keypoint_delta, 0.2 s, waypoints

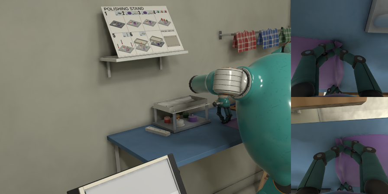R 605 542 1770, 0 100 1, 53 1 -85, 0, tips 0 3 142, 12 18 145, -12 17 145. L 437 542 1667, 0 100 0, -52 0 86, 0, tips 0 -4 141, 12 -21 145, -12 -19 145. Base. Camera 558, -2 21 98, 100 7 0

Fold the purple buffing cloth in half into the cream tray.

R500498500500500500500500500t500503499i500496499m500496499 L500498501499500501499500501t500498499i500504499m500503499 B500500500
